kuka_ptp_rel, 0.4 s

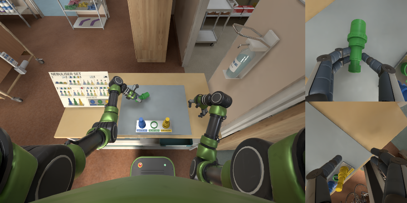R joints 20 -4 119 35 -94 125, 453 -288 993, 0 0 -100, -72 -70 0, 70, tips 0 -44 145, 12 43 147, -12 43 147. L joints 2 22 65 49 -108 36, 598 105 906, 23 -40 -89, -75 -65 10, 20, tips 0 19 144, 12 -19 146, -12 -18 146. Torso joints 742. Base. Head 0 60. Camera 101 0 1731, 50 0 -87, 0 -100 0

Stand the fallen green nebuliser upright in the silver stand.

R: GRIP(69.6)
L: PTP_REL {A1 -2.96, A2 -1.10, A3 6.81, A4 3.43, A5 -1.94, A6 20.62}
L: GRIP(5.5)
